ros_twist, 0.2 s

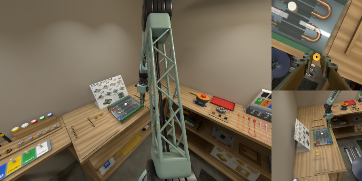R 560 -475 93, 0 0 -100, 27 -96 0, 26. Base. Camera 43 147 759, 60 -60 -53, -71 -71 0

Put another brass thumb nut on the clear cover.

twist: {linear: {x: 0.000, y: 0.001, z: -0.002}, angular: {x: -0.01, y: -0.01, z: -1.53}}
gripper: {position: 0.000}
cmd_vel: {linear: {x: 0.000, y: 0.000}, angular: {z: 0.00}}
